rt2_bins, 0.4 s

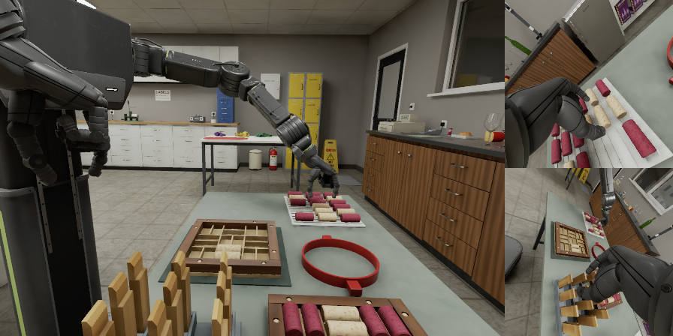R 452 -300 243, 0 0 -100, 34 94 0, 15, tips 12 20 104, 13 60 105, 5 36 62, -9 34 55, -18 32 50. L 663 259 76, -1 -1 -100, -95 -31 1, 36, tips 13 -6 104, 12 -72 105, 6 -37 62, -8 -34 55, -18 -33 50. Base. Camera 709 -477 301, -33 92 -21, 94 34 2

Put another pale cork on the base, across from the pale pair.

0 128 128 128 128 128 128 206 128 128 128 128 128 128 128 128 128 128 128 128 128 128 128 129 130 122 128 128 128 141 128 128 128 128 128 128 128 128 128 128 128 128 128 128 128 128 128 128
